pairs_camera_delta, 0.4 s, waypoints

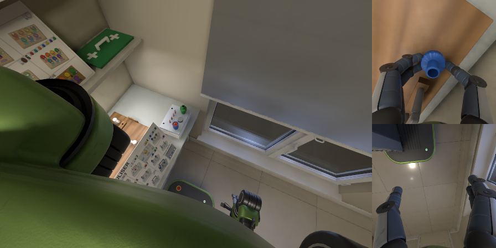R 250 475 792, 5 38 92, 42 -85 33, 126, tips 0 -75 146, 12 74 147, -12 74 147. L -708 221 976, 0 47 88, -99 -9 5, 42, tips 0 30 145, 12 -30 146, -12 -30 146. Base. Head 25 62. Camera 991, 0 -47 -88

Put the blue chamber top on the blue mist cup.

R: position x=+0 y=+0 z=+0 rotation rx=+0.0 ry=-0.1 rz=+0.0 index index_x=+0 index_y=+0 index_z=+0 middle middle_x=+0 middle_y=+0 middle_z=+0 | L: position x=+13 y=-15 z=-42 rotation rx=-2.5 ry=+0.8 rz=-3.9 grip=-14 thumb thumb_x=+0 thumb_y=-5 thumb_z=-1 index index_x=+0 index_y=+4 index_z=+0 middle middle_x=+0 middle_y=+3 middle_z=-1 | head pan=+0.1 tilt=+0.0
